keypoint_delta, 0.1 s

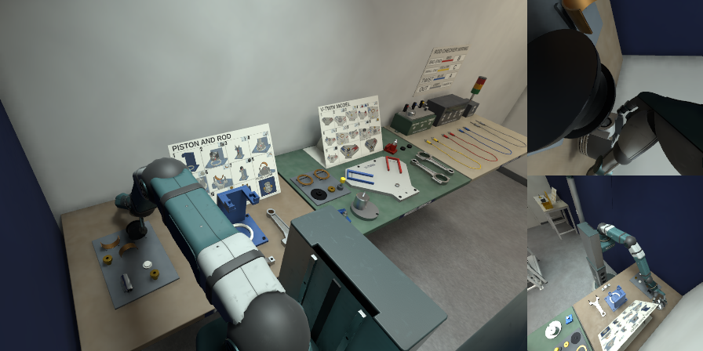R -389 811 824, 11 67 73, -99 -1 15, 72, tips 16 -13 123, 16 106 124, 6 44 74. Base. Camera 856, 6 61 79, 99 -10 0

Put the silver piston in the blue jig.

R498499507497502496506503497t500501500i500499500m500500499 B500500500
